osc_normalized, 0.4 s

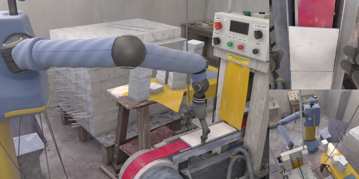R 844 -457 881, -1 6 -100, -24 97 6, 104, tips 0 -65 176, 15 61 178, -15 62 178. Base. Camera 221 -1607 1655, 25 89 -39, 96 -27 -1

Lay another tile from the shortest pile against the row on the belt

[0.004, 0.003, 0.128, -0.074, -0.015, 0.000, -0.51, 0.000, -0.011, 0.000, 0.000, 0.015, 0.000, 0.000, 0.015, 0.000, 0.000, 0.000, 0.000]
